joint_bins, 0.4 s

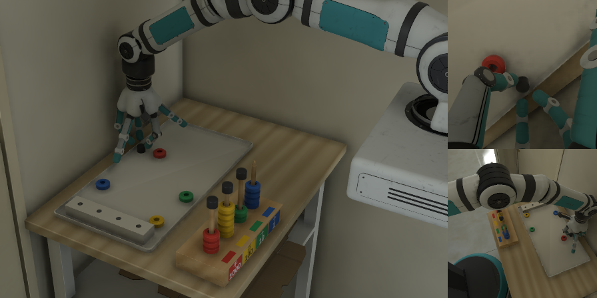R joints 7 77 48 0 54 6, 762 -81 37, 0 0 -100, 98 -22 0, 30, tips 0 -23 146, 113 -37 129, 14 19 146, -13 18 146, -113 -37 129. Torso joints 765. Base. Camera -53 1099 915, 38 -76 -53, -89 -46 3

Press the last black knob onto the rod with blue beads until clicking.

126 126 137 128 121 130 16 128 137 123 124 129 132 123 121 124 133 122 124 132 129 132 128 128 128 128
